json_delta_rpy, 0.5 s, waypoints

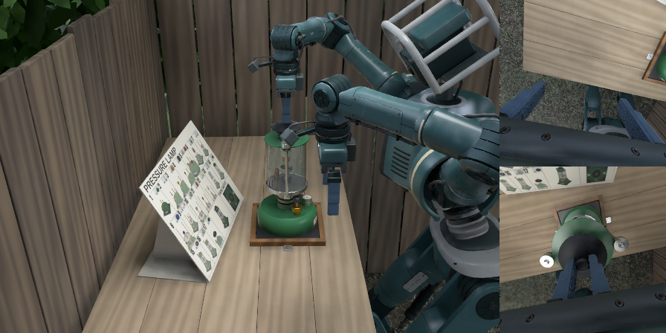R 394 -121 340, 1 0 -100, -3 -100 0, 20. L 314 273 332, 0 0 -100, 0 -100 0, 110. Base. Camera 413 1234 881, 5 -89 -45, -100 -4 -4

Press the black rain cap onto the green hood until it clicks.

{"right": {"position": {"x": -0.2, "y": -0.8, "z": -5.2}, "rotation": {"roll": -0.3, "pitch": 0.4, "yaw": 0.0}, "grip": 0.09}, "left": {"position": {"x": 0.6, "y": -0.4, "z": -0.2}}}
